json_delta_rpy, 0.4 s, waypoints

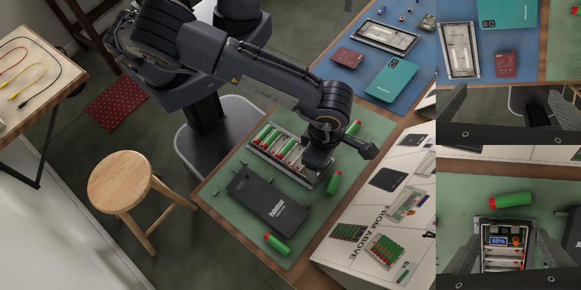R 588 -66 63, -1 0 -100, 28 -96 0, 76. L 411 279 235, 0 0 -100, 0 -100 0, 110. Base. Camera 780 -364 742, -51 20 -84, 63 75 -20

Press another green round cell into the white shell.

{"right": {"position": {"x": 41.8, "y": 4.6, "z": -3.7}, "rotation": {"roll": -0.1, "pitch": -0.6, "yaw": 1.5}}, "left": {"position": {"x": -0.4, "y": 0.1, "z": 0.0}}, "base": {"forward": 0.1, "left": 0.1, "turn_left": 0.0}}
